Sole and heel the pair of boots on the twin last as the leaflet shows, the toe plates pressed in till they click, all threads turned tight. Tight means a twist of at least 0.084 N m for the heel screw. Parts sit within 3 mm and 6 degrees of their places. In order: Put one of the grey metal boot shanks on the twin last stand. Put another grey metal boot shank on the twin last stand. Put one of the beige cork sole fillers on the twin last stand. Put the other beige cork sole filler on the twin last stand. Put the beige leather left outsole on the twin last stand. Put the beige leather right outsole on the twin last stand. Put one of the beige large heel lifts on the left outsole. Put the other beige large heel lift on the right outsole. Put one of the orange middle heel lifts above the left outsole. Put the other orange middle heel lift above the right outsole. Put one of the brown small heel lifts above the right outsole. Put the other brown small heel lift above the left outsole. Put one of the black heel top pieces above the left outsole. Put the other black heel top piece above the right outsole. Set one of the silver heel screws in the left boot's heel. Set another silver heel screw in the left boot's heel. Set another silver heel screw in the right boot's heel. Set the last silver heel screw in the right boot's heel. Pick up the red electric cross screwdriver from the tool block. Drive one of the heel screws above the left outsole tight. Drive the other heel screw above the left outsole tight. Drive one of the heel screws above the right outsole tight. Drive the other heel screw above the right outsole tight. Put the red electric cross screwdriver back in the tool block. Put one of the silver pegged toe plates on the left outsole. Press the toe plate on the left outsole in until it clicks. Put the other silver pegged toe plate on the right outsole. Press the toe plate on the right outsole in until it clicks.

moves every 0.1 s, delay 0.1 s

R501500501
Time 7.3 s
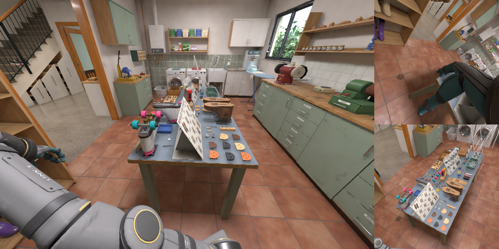C531 R400576310500600500463500593081t513490603i518589604m503590605e474576272 E478531

Rm500499500
Ri498500500m500484499
Ri496500500m500463488
Ri496500500m501452468
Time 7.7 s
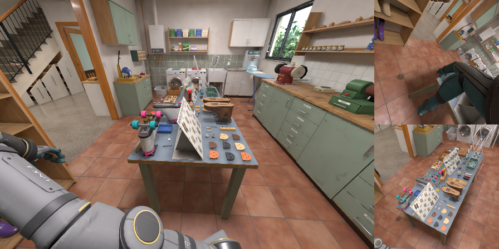C531 R401576310500600500463500593079t513490603i516589604m503573604e474576272 E478531

Ri497500500m502463463
Rm502482471
Rm501495487
Rm500498494
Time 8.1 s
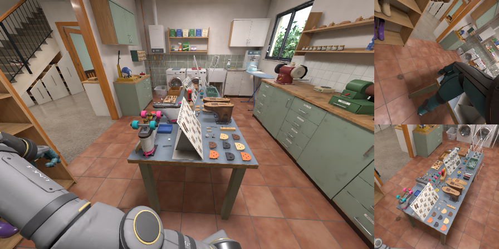C531 R401576310500600500463500593061t513490603i513589604m505537566e474576272 E478531

R501499501m500500496
R505501504500501501500t500506501i499495501
R512505509499502501500t500509500i499490498
R521510514499503502500t500512495i500488494
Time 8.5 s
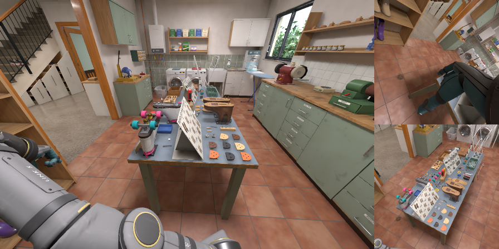C531 R402576311499600500464500593053t513494604i513583605m505537563e475574267 E478531

R531516522499505502500t500513488i500487487
R540522528500507503500t500512487i501489488
R547526533499508503500t500511491i500490493
R549527534499508504500t501511496i501490498
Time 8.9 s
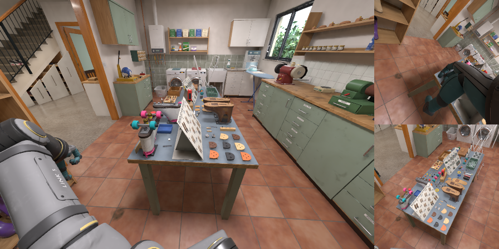C531 R414583319496600499471500596030t513510592i513568592m505537563e484569253 E478531

R547526534499508503500t501510498i500495499
R544524531499508503500t501505499i501495500
R536520525499507502500i501496500
R527514519499505502500
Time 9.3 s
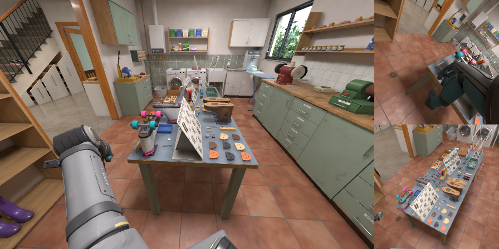C531 R430592330491600498480500598018t514518591i514561592m505537563e492565249 E478531

R516508511i500498500
Rt500502500
Rt500503499i501495498m500500499
Rt500501500i500500499
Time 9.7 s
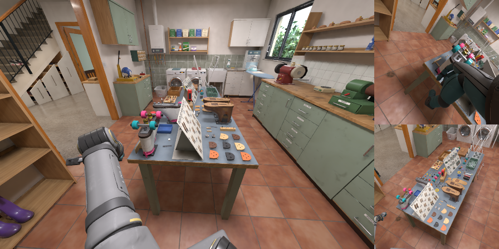C531 R433594332490599498482500598015t514519590i514558591m505537563e493565248 E478531

Rt500501500i500501500
hold
hold
R501499502m500500501
hold
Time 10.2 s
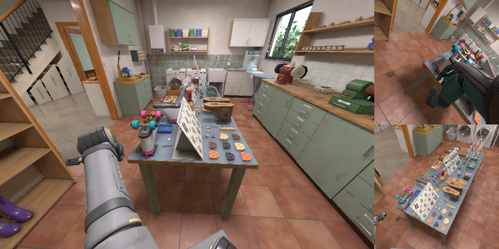C531 R433594332490600498482500598015t514520590i514559591m505537562e493565248 E478531

hold
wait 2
R503498503
R508492506502500501500
R517484511504501501500
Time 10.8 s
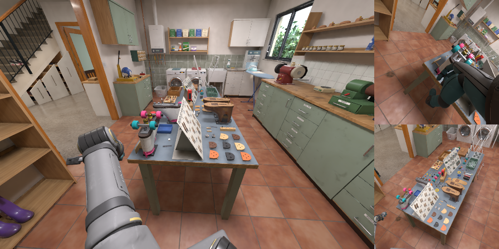C531 R434593333490600498482500598015t514520590i514559591m505537563e493564248 E478531

R528476516506501502500e517491500
R540471523507502501500e524488503
R546471525507503503500e530485504
R541476522505504505500e533486505
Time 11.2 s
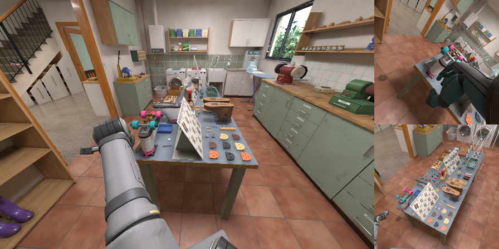C531 R446584340488599507484491598015t514520590i514559591m505537563e501561249 E478531

R534484518503504508500e535487507
R529494519500504509500e536488511
R526505522499504508500e535489516
R523517525497503506500e531490522
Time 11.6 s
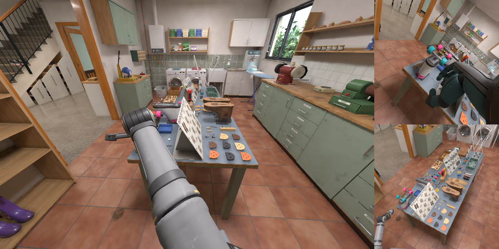C531 R457580347478597509490488599015t514520590i514559591m505537563e514556252 E478531

R518529526496503503500e526491526
R513538525495502501500e520493529
R507545522495501499500e514495530
R503549518495500497500e508497529
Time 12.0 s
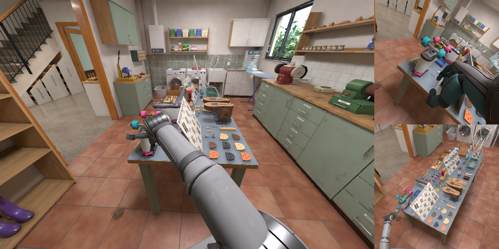C531 R463592355476597505493494600015t514520590i514559591m505537563e522553262 E478531

R501550514495499495500e502499527
R499547510496499494500e498499523
R499541507497499494500e496500519
R498533504498499495500
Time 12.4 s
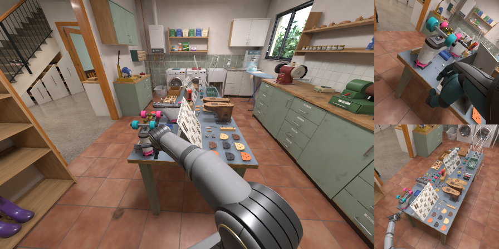C531 R463609359482598499492500600015t514520590i514559591m505537563e522553271 E478531

R499524502499498496500
R499515501
R500507501
hold
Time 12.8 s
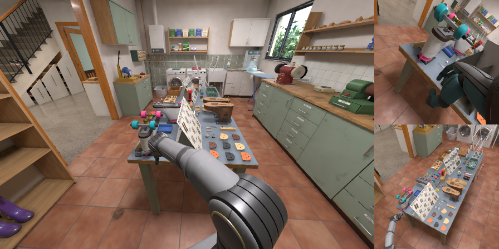C531 R462616360486599498490501599015t514520590i514559591m505537563e520553274 E478531

hold
hold
R501508513
R501517527
R501528543
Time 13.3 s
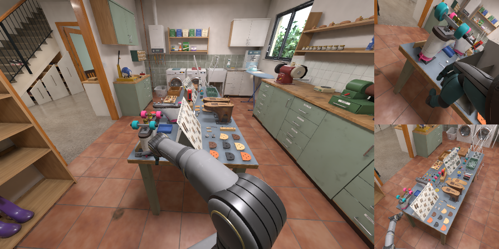C531 R463619363486599498490501599015t514520590i514559591m505537563e519554277 E478531

R500532551
R500533556500500499500
R501531559
R502525559500501500500
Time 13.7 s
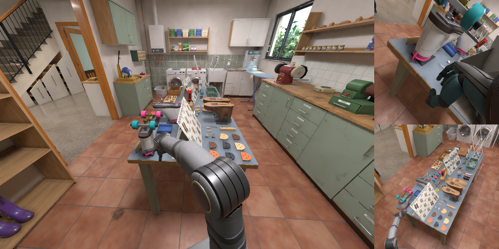C531 R462629379487599497490502599015t514520590i514559591m505537563e511559293 E478531

R502519556
R503511546
R502506536
R502502529
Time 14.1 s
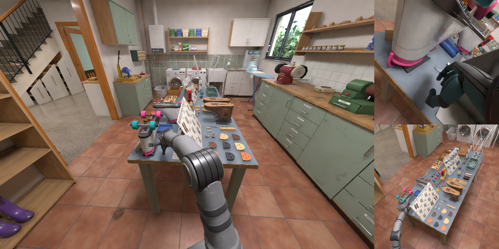C531 R461640395487599496489502599015t514520590i514559591m505537563e507571304 E478531

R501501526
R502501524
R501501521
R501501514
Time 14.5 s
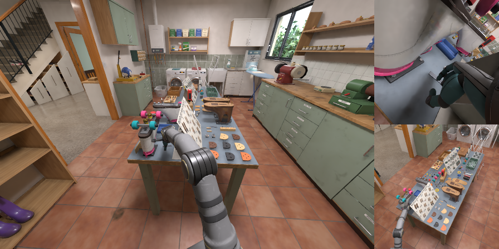C531 R462640404487599497489502599015t514520590i514559591m505537563e506577311 E478531

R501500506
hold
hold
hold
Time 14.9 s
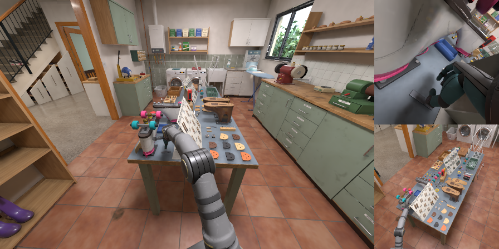C531 R462640406486599497489502599015t514520590i514559591m505537563e506578312 E478531

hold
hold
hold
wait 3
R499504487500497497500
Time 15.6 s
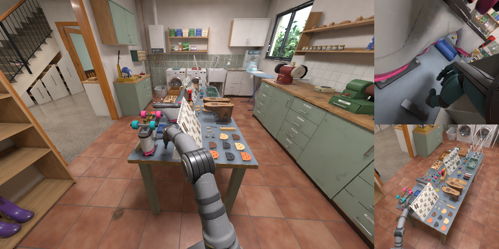C531 R462640406486599497489501599015t514520590i514559591m505537563e506578312 E478531

R498508474501496495500
R497513466501494494500
R498516469501495494500
R498517480
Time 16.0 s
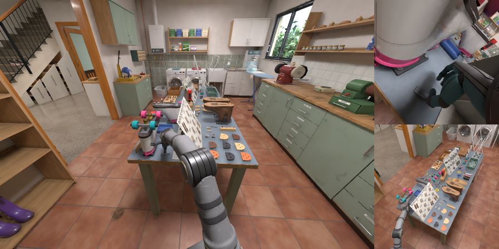C531 R463641400493600498485501599015t514520590i514559591m505537563e506569308 E478531

R499514491
R500509498
hold
hold
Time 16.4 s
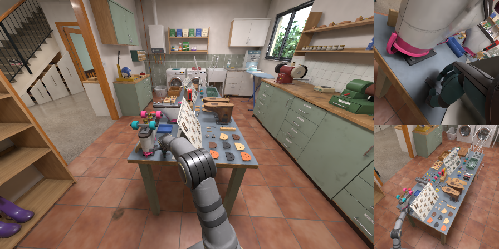C531 R461648394495600498482501598015t514520590i514559591m505537563e504572305 E478531

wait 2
R500501500
R500502500
R500503500
R501503500
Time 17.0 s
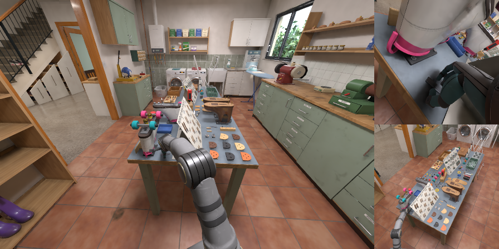C531 R463645397495600498484501599015t514520590i514559591m505537563e505569308 E478531

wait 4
R500501501
R500502501
hold
R500502500i499500501
hold
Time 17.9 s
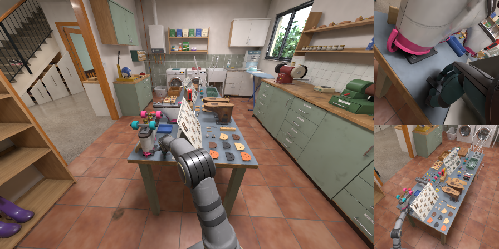C531 R463646398494600498484501599014t514520590i514558591m505537563e505569308 E478531

hold
Rt500505500i500496501
hold
R501503500i500496501
Ri500496501
Ri500496501
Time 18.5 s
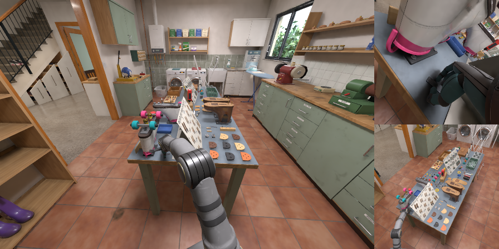C531 R463646398494600498484501599008t514525590i515554591m505537563e505569308 E478531

Rt500501500i500496501
Rt500502500i500496500
R500503499t500503500i500496500
Ri500496500
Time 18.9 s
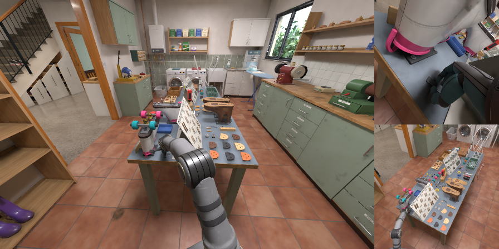C531 R463646398494600498484501599004t514527590i515550591m505537563e505569308 E478531

Rt501500500i500499500m500500499
Rt501502499i501497499m500500497
hold
Rt501503499i501496499m500500497
Rm500500497
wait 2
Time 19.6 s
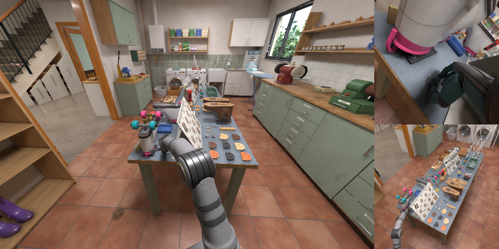C531 R463646398494600498484501599004t515527590i516549591m505537558e505569308 E478531

R500491498t500503499m500500497
R501480494
R502468481
R504463467500501500500
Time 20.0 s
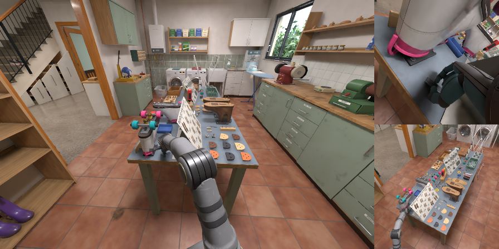C531 R461644392495600498482501598004t515527590i516549592m505537555e505570302 E478531

R505464457500507499500
R506466455499514499500
R507469454498520499500
R509468455498522499500
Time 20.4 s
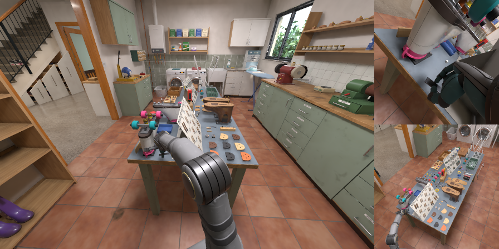C531 R465628380495600498497502600004t515527590i516549592m505537555e509558290 E478531

R514466457498523499500
R520464461498524498500
R528463469498525498500
R535463478498524498500
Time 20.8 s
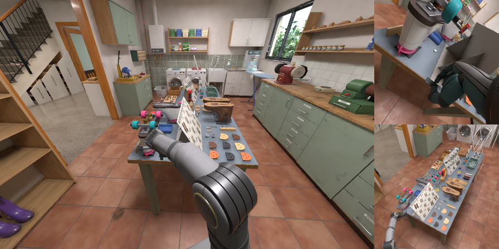C531 R471616365495600498526504596004t515527590i516549592m505537555e516554279 E478531

R541463489498524499500
R545464498497524499500
R548467505497524499500
R549469509498524499500
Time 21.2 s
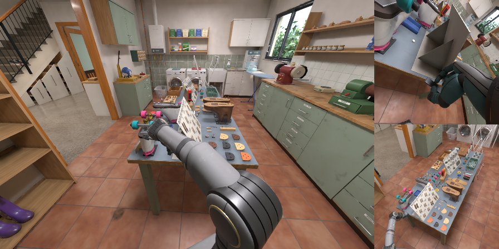C531 R486603363495600496553506585004t515527590i516549592m505537555e520553275 E478531

R549470510498524498500
R549470510498524498500
R549470511498524498500
R548470511498523499500
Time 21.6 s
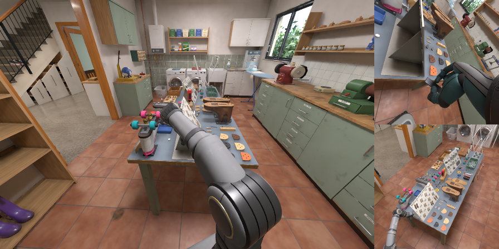C531 R504593366495600495576507565004t515527590i516549592m505537555e520554278 E478531

R547471510498523499500
R544473509498522499500
R536478508499518498500
R526484506499513499500
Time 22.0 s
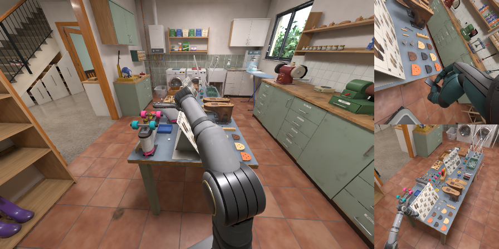C531 R520583369495600494590507542004t515527590i516549592m505537555e518555284 E478531

R515491504500507499500
hold
hold
hold
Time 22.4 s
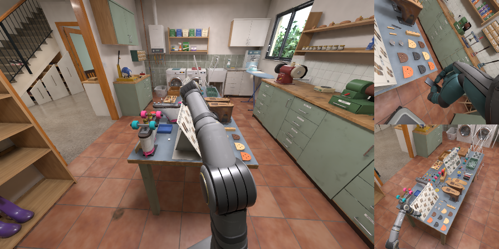C531 R523581370495600495593506537004t515527590i516549592m505537555e517556287 E478531

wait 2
E500508
E500531
E500558
E500576
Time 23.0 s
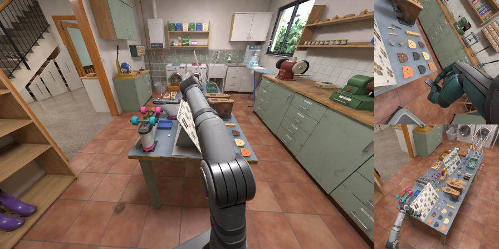C533 R523580370495600495593506537004t515527590i516549592m505537555e517555287 E478536

E501570
hold
hold
hold
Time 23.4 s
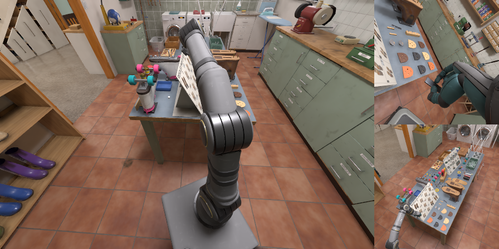C548 R526576374495600495593506537004t515527590i516549592m505537555e520551291 E478549

hold
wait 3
B500499500
B498494503
B495485506
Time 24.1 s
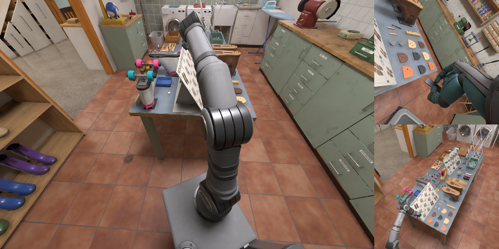C550 R526575374495600495593506537004t515527590i516549592m505537555e521550291 E478550

B491475510
B488467513
B485459517
B483451520
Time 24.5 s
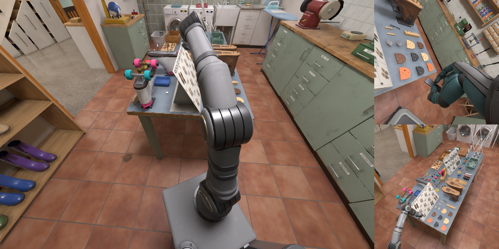C550 R530570376496600495592506539004t515527590i516549592m505537555e529545293 E478550

B481444522
B479439525
B478435527
B477432528
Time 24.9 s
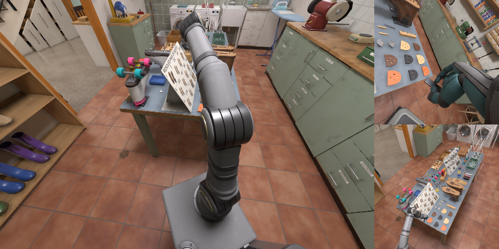C550 R531574372496600495592506539004t515527590i516549592m505537555e530549288 E478550

B476430528
B476429529
B476429529
B477431528
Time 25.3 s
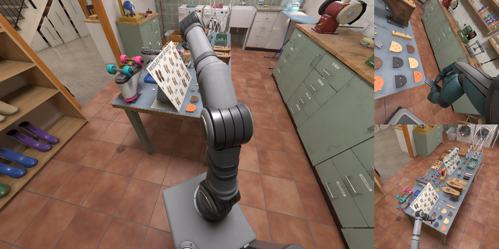C550 R534572374496600495592506540004t515527590i516549592m505537555e530547291 E478550

B478434527
B479438525
Rt501504499i500496498m500501499 B481443523
B483450520
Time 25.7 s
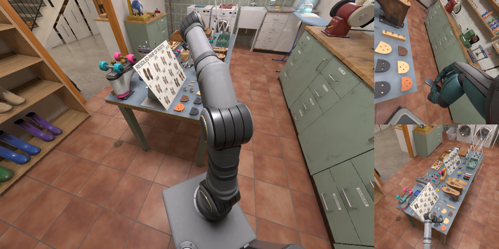C550 R529575372495600495592506539004t515527590i516549592m505537555e526550289 E478550

B485458518
B487466514
B491474511
B494483507
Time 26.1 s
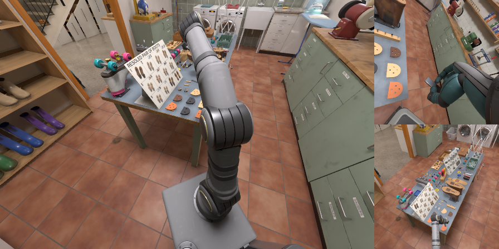C550 R527574375495600495592506539004t515527591i515549591m505538554e523549292 E478550

B497492503
B499495503
B501490508
B501480515
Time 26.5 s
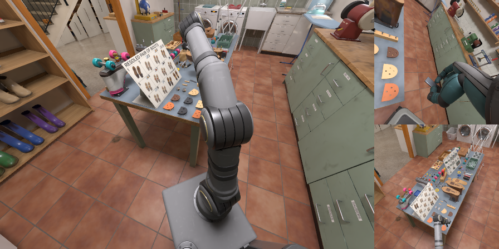C550 R526574373496600495592506538004t515527591i515549591m505538554e521549290 E478550

B501471521
B502463527
B503455534
B503448539
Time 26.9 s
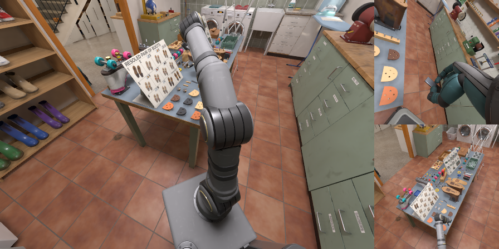C550 R521576373496600495592506539004t515527591i515549591m505538554e519551290 E478550

B503442544
B504436547
B505432551
B506428554
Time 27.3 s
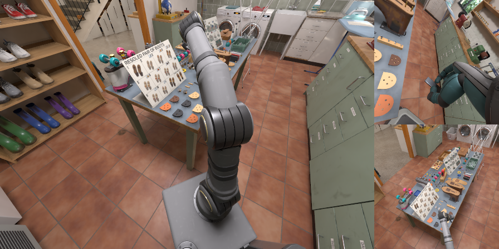C549 R528574377496600495591506541004t515527591i515549591m505538554e528549295 E478550

B506426556
B506424557
B506424557
B506425557
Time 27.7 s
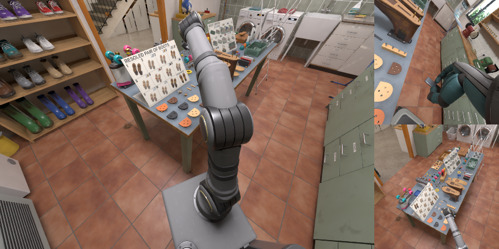C550 R525574378496600495591506541004t515527591i515549591m505538554e526549296 E478550

B505427555
B505429553
B505433550
B505438547
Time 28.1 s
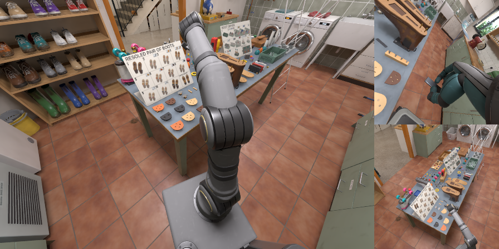C550 R525575378496600495591506542004t515527591i515549591m505538554e526550296 E478550

B504444542
B503451537
B502458532
B501466526
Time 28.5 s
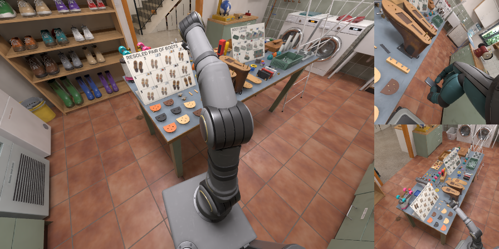C550 R527574374495600495592506539004t515527591i515549591m505538554e524549292 E478550

B501474520
B501483513
B501491506
B502494503
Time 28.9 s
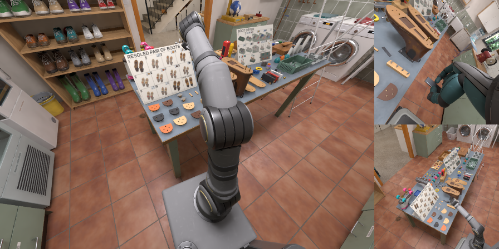C550 R531575374495600495592506538004t515527591i515549591m505538554e525550291 E478550

B505488504
B511477507
B517465510
B522455514
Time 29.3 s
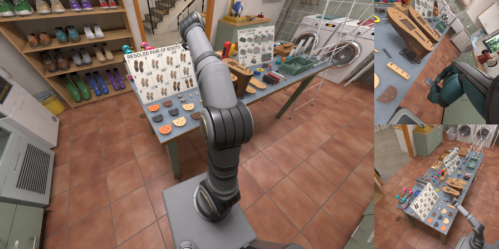C550 R530575375496600495592506538004t515527591i515549591m505538554e526550294 E478550

B525448517
B528442518
B530439519
B531436520
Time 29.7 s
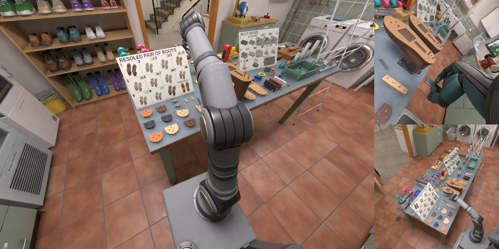C550 R530574381496600495592506540004t515527591i515549591m505538554e527549298 E478550

B531437520
B530439519
B528444518
Rt499504498 B524450516
